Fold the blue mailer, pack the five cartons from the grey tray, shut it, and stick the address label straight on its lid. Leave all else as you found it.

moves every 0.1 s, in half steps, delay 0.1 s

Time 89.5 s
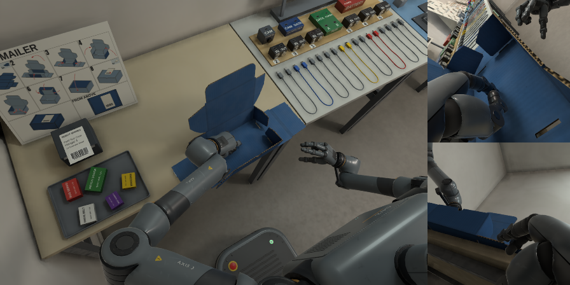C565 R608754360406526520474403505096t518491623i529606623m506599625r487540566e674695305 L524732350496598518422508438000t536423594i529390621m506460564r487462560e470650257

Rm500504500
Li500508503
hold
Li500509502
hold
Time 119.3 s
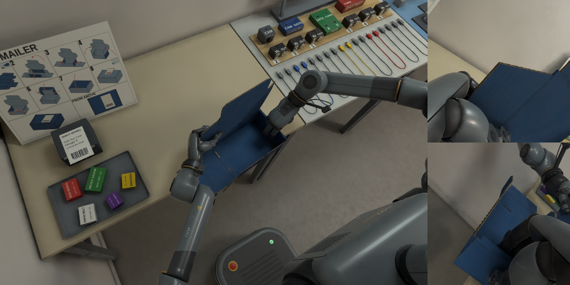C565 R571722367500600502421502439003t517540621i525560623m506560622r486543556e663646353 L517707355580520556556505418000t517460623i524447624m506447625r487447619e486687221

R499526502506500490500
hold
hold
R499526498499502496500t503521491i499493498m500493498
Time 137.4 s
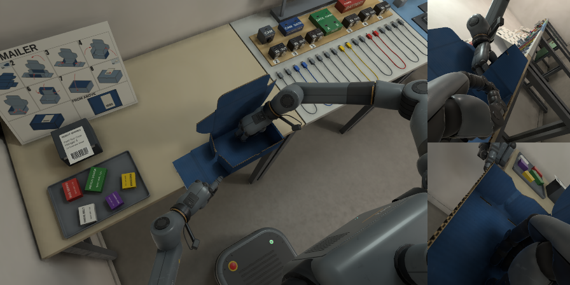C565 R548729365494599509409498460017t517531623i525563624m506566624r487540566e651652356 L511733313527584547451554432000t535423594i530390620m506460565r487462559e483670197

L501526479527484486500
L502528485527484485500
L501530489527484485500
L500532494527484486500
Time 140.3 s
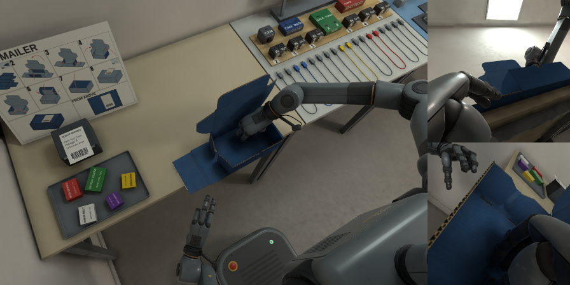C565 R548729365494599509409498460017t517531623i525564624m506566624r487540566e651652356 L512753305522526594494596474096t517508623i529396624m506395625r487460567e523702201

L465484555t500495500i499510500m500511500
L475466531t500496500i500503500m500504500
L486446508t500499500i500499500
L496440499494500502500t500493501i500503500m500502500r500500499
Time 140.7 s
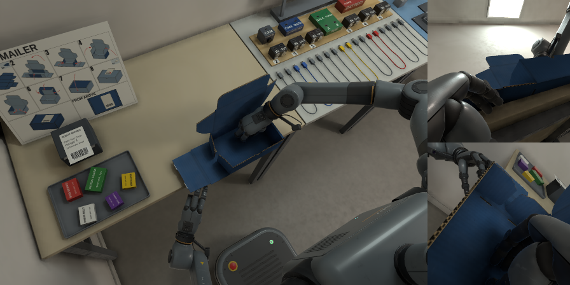C565 R548729365494599509409498460017t517531623i525564624m506566624r487540566e651652356 L505747314523527594494596474077t517500624i528406625m506407625r487460567e519703206

L500442500490502503500t500487500i499507500m500506499r500500497
L501446504488508503500t500481500i499510500m500508499
L503448505488516503500t500504500i500499500m500498500r500500501
L505448509485522506500t500511500m500493501
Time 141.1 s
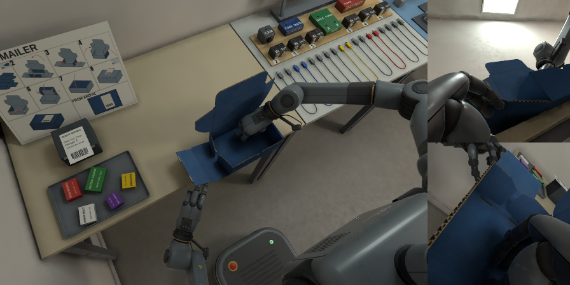C565 R548729365494599509409498460017t517531623i525564624m506566624r487540566e651652356 L506735314526534590490594467054t517485624i527414625m506415624r487460564e516697196

L507450511481526507500i501494499m500492500
L509452516480526510500i501494499
L511454520480526510500i501495499m500500499
L517456524478528512500i501495500m500502500
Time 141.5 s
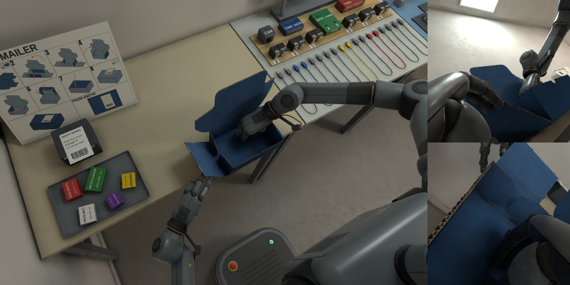C565 R548729365494599509409498460017t517531623i525563624m506566624r487540566e651652356 L508725316539548578478588457073t517498624i527411625m506407624r487460566e503689193

L520458528481528513500i500495500
L523464533483528513500
L526468536485530512500
L527470538485532512500
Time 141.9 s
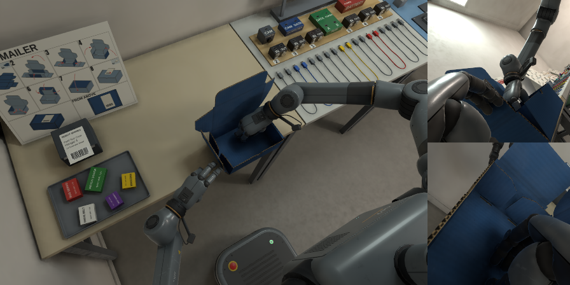C565 R548729365494599509409498460017t517531623i525563624m506566624r487540566e651652356 L513716321548562561460578452074t517498624i528407625m506409624r487460566e488679199

L524474537485528512500
L514484523490518509500i500499500
L505494509
Li500500499
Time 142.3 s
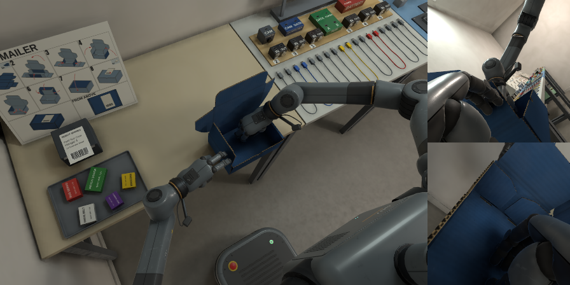C565 R548729365494599509409498460017t517531623i525563624m506566624r487540566e651652356 L517712326552571547446570454074t517498624i528407625m506409624r487460566e477671212

hold
Li500501500
hold
L502502506t500499499i499505500m500503500
L507498517500510500500t500494499i499511500m500508500
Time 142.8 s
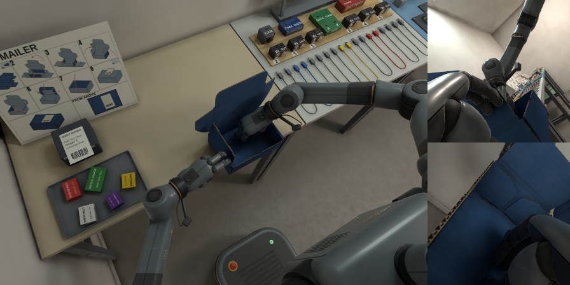C565 R548729365494599509409498460017t517531623i525563624m506566624r487540566e651652356 L517712326552571547446571454074t517498624i528408624m506409624r487460566e477671212

L510496530500520500500t500489500i499513500m500512500
L512494538500524500500t500487500i499513500m500512500
L514494538498522501500t500488500i500505500m500510500
L518496528499514502500t500492500i500504500m500505500
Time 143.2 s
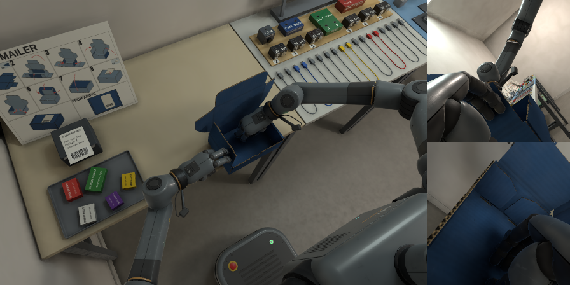C565 R548729365494599509409498460017t517531623i525563624m506566624r487540566e651652356 L519711331558570541442571461050t517488624i526423624m506421625r487460566e475672221

L520502520497504505500t500498500m500502500
L521506515497500505500t500502500i500498501
L523508515497500505500t500496499i500501500m500503499
L523512517494500508500t500489499i500503500m500505499r500500497
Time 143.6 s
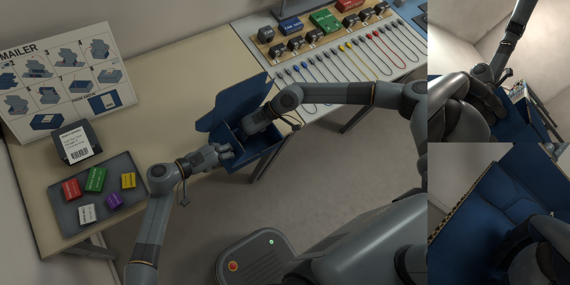C565 R548729365494599509409498460017t517531623i525563624m506566624r487540566e651652356 L523711335559572536438569463038t517482624i526429624m506427624r487460566e475673228

L523516517492500515500t501486498i500504500m500506499
L518518514489500520500t500502500i500495501m500497501r500500501
L513518511487498520500t500507501i501492501m500494502
L504520515485500523500t499508502i501493501m500493502
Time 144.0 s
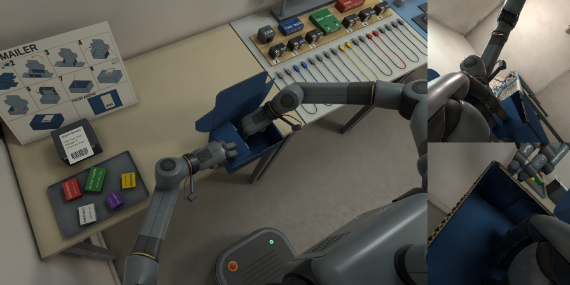C565 R548729365494599509408499460018t516530623i525563624m506566624r487540566e651652356 L527713337552580532431561460025t517473622i525432624m506431623r487460564e473670232

L495518520484500527500t499505501i500498500m500495502
L494514518483500529500t500502500i500501500
L498512509483500529500t500499500
L499506504489500520500m500501500
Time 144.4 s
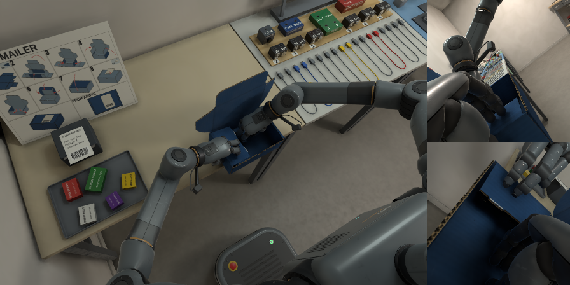C565 R548729365494599509408498460017t516531623i525563624m506566624r487540566e651652356 L527717340535591522422542454041t517481624i526426625m506423626r487460567e470662240

Li500501500m500502499
Lm500503499
hold
L499504502499500502500t500497500m500501500
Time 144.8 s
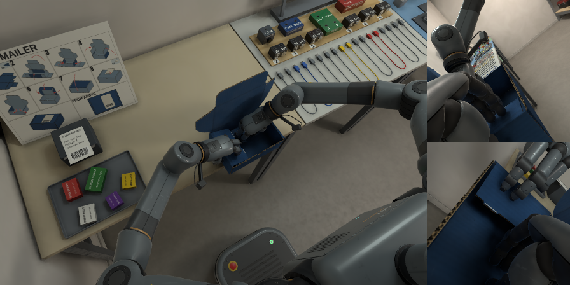C565 R548729365494599509408498460017t516531623i525563624m506566624r487540566e651652356 L527717340527594518418533452039t517480624i526426625m506424625r487460567e469658243

L502508506491498513500t500495500i500501500
L506510507482498526500t500495500i500501500
L506510507481498530500t500495500i500499500
L503510505483500529500t500495500i500499500
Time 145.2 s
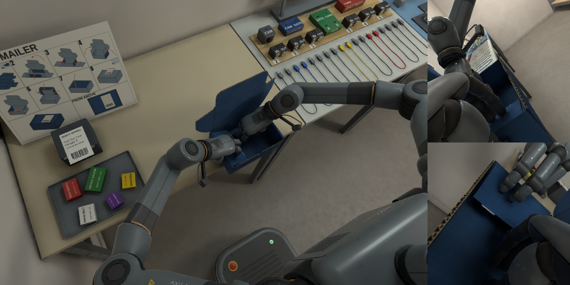C565 R548729365494599509408499460017t516531623i525563624m506566624r487540566e651652356 L527718340519597512417522450034t517476624i526427625m506424625r487460567e468653247

L501510504486500524500t500495499i500503500m500504499
L499508502488500518500t500495498i500505499r500500499
L496514501492500510500i500505500m500505499r500500498
L494518500t501496499
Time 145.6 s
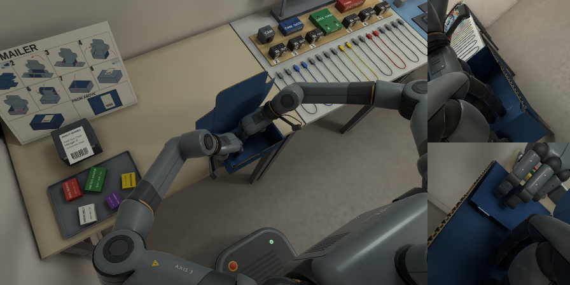C565 R548729365494599509408498460017t516531623i525563624m506566624r487540566e651652356 L527719340501600502415502448030t517472623i526427624m506425625r487460566e468644256

L494516500i500503500r500500498
L496514501
Lt500498500i500503499
Lt500497500m500501500
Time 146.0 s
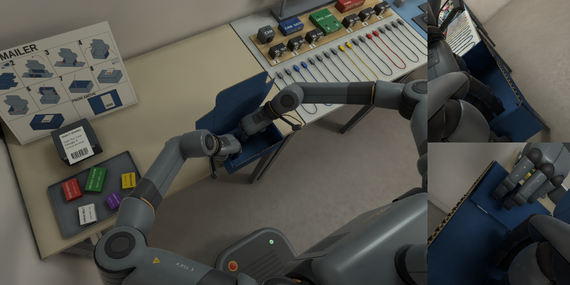C565 R548729365494599509408498460017t516531623i525563624m506566624r487540566e651652356 L526722340499600501415500448024t517469623i526430624m506429624r487460564e469645257

Lt500496500i500503500m500502500
Lt500495499i500504500m500503500r500499499
L499500502t500493498i500505499m500504499
L499496502t500492498i500506499m500504499
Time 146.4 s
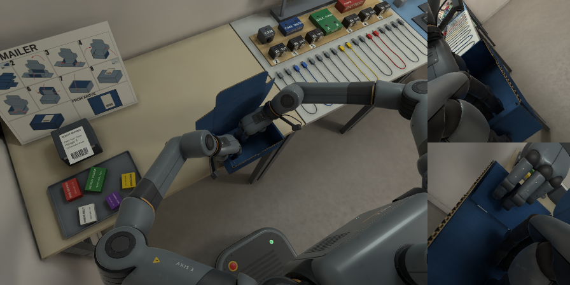C565 R548729365494599509408498460017t516531623i525563624m506566624r487540566e651652356 L526722340499600501415500448021t517468623i525432624m506430624r487460563e469645257

L499494502503500495500t500491498m500504499r500500499
L499492502506500490500t501491498i500506499m500504499
L498492501510500483500t501488497i500507499m500505499r500500499
L498494501514500476500t501487496i500507498m500505499
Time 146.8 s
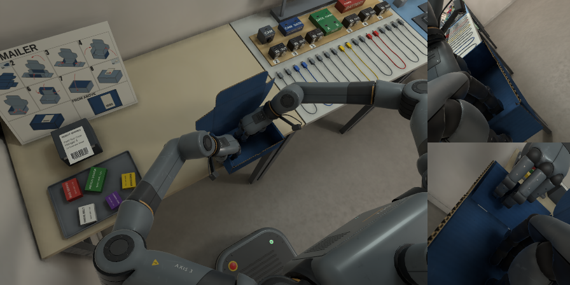C565 R548729365495599509409498460017t516531623i525563624m506566624r487540566e651652356 L526721340502600503415503448018t517467623i525434624m506433624r487459562e468646255

L498496501516500473500t501485495i500508498m500505498r500500499
L498496501517500473500t502483494m500505498
L498498501519500470500t502482494i500507498m500505498
L499498502519500470500t502481494i500507498r500500499
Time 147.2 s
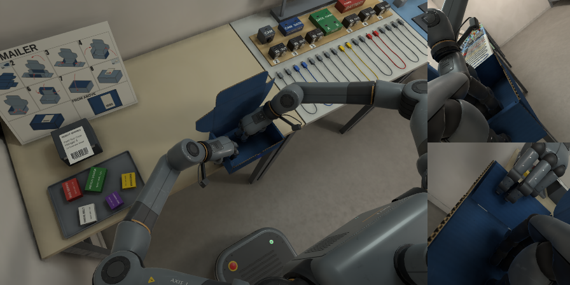C565 R548729365495599509409499460018t516530623i525562624m506566624r487540566e651651356 L525721340521597514417525450014t516467623i525436624m506436623r487459561e468655245

L499498504511500480500t502481493i499508497m500505498
Lt503480493m500506498
L503498505501500498500t503479492i499509497m500507497r500499499
Lt503478492i499510497
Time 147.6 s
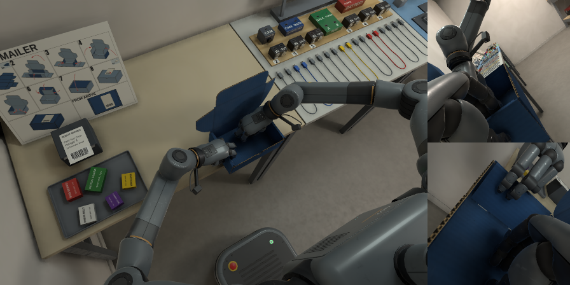C565 R548729365495599509408499460018t516530623i525562624m506566624r487540566e651651356 L525721339534592522422540452014t516466623i525436624m506436623r487459560e470663240

Lt503477491m500508497
L503496503498500501500i499511497r500500499
L508500506491500513500t504476490m500509496
L510506508484502525500t504475490i499512496
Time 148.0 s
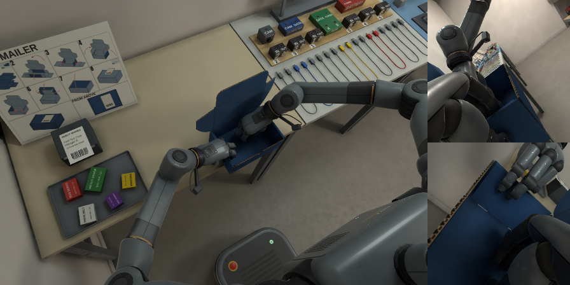C565 R548729365495599509408499460018t516530623i525562624m506566624r487540566e651651356 L525721340533592522422540452014t516466623i525436624m506436623r487458559e470663240

L510510508481502530500t504474489m500509496
L508514506480502532500t504472488i499512496r500500499
L506516507482500532500
L503518505483500529500t504470486m500508498
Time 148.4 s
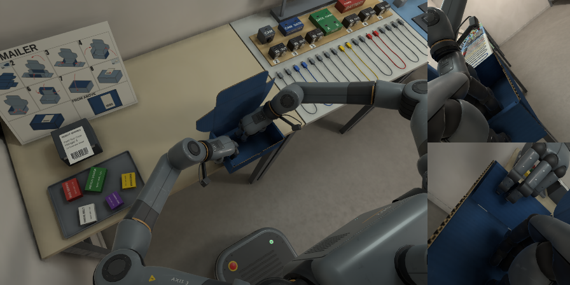C565 R548729365495599509408499460018t516529623i525562624m506566624r487540566e651651356 L526721340515598510416518449013t516467623i525438623m506438622r487458558e468652249

L501518504487500520500t505468485r500499499
Lt505466484
L496516501501500496500
L496516499508500485500t505464483i499511497m500509498
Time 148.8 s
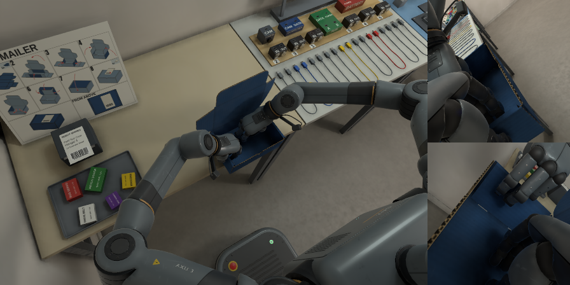C565 R548729365494599509408499460018t516530623i525562624m506566624r487540566e651651356 L527721341502600502415503448013t516468624i525439623m506438622r486457557e469645256

L496514499513500478500
L496512499514500474500
L496512501516500473500
L498510501516500475500i499514495m500511495r500500499
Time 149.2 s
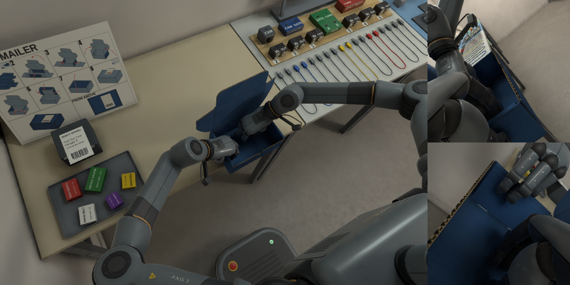C565 R548729365495599509408499460018t516529623i525562624m506566624r487540566e651651356 L526721340517598512417521449012t516466623i525438624m506437623r486457557e468653248

L501510502514500476500
L501508504511500478500t505468485
L503508503507500488500
L503506505
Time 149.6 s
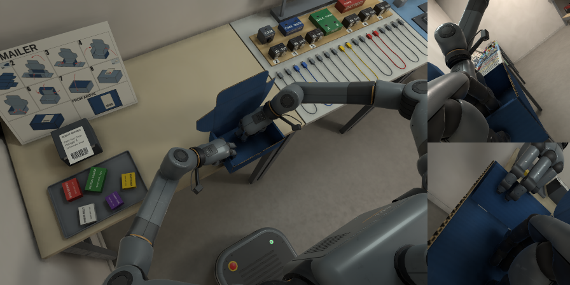C565 R548729365495599509408499460019t515529623i525562624m506566624r487540566e651651356 L525721340534592522422540452012t516464622i525436624m506436624r486457556e470663240

Lt505470486i499517494m500514493
hold
R504514501
R504506501
R504492499
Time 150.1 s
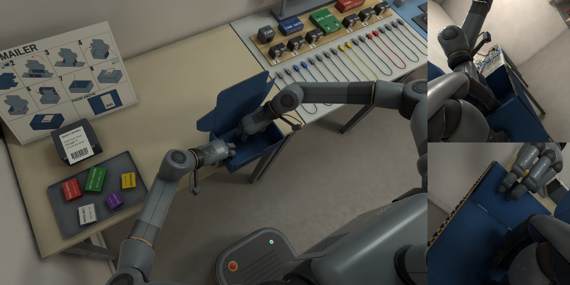C565 R548729365495599509408499460019t515528623i525562624m506566624r487540566e651651356 L525721340535591523423542452012t516464622i525436624m506435624r486457556e471664239

R502470499
R501454502t501499500m500501500r500500501
R500466500i500501500
hold
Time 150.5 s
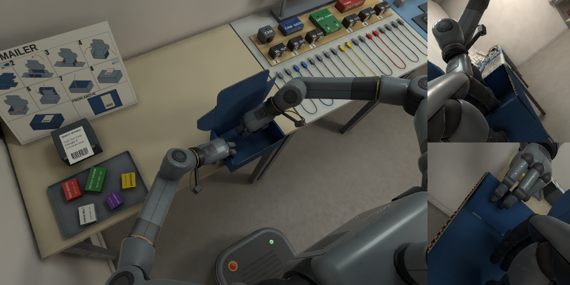C565 R549723365495599509408499460022t517528623i525566625m506566624r487540566e652648357 L526721340535591523423542452012t516463622i525435624m506435624r486457556e471664240

hold
hold
Lt506472486m500516492
hold
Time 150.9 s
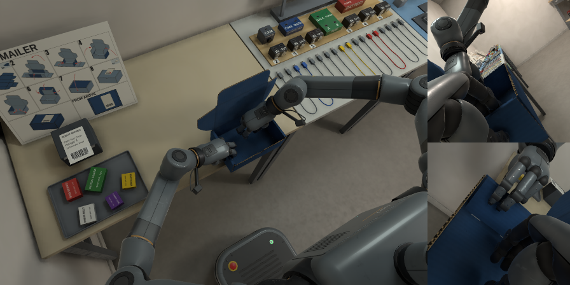C565 R549722365495599509408499460023t517527623i525567625m506567624r487540567e653647357 L526721340535591523423542452012t516463622i525435624m506435624r486457556e471664240

Rt514505501i501510501m500505502r500500501
Rt539523492i503535498m500522505r500499516
Rt549542477i506558486m500555498r499526547
Rt534555462i506556476m500567484r494577545
